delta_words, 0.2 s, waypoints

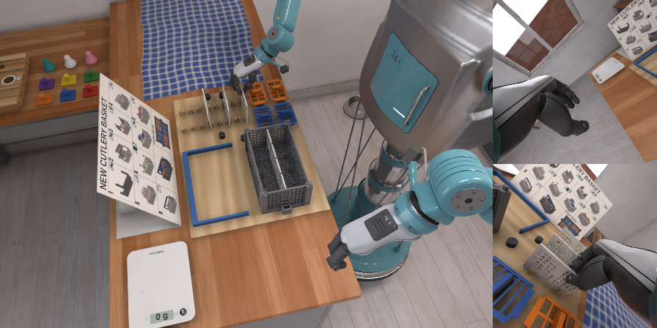R -61 934 939, -16 99 -3, -96 -16 -21, 0, tips 16 40 124, 22 53 125, 4 54 125. L 155 634 239, 0 100 0, 95 0 33, 40, tips 15 -19 124, 21 -74 125, 4 -74 125. Base. Camera 1027, -4 83 56, 100 5 0

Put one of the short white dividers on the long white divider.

R up 21 ccw 1 open 1t502520491i498486494m500492497 L right 0 close 1t500500500i500500500m500500500
